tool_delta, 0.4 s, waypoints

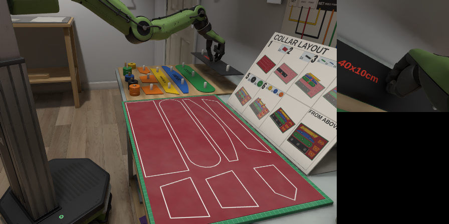R 226 300 1166, 1 100 -1, 99 -1 14, 3, tips 15 37 125, 24 54 126, 6 56 126, -10 42 58. Base. Camera 397, 2 45 89, 100 -3 0

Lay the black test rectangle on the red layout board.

R474470496493502507497t501509497i499496499m500495498r500500500 B500500500
